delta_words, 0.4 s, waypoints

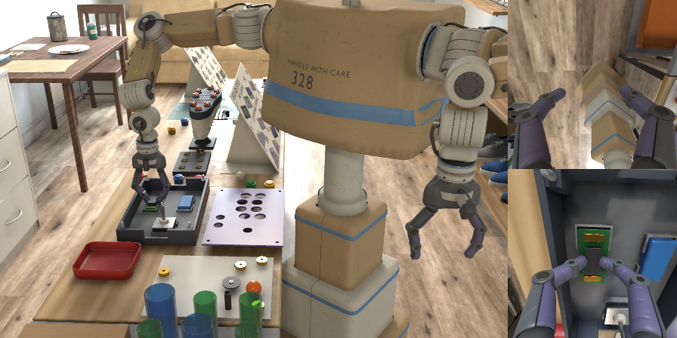R -302 714 1332, -1 100 -3, 100 1 -5, 15, tips 0 -15 145, 0 16 145. L 323 536 785, 0 100 0, -100 0 -2, 78, tips 0 48 146, 0 -47 147. Base. Camera 749, -1 43 90, 100 2 0

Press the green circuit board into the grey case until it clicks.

R up 3 tipaway 0 close 15t500530482i500458472 L right 0 open 1t500500500i500499500 B500500501
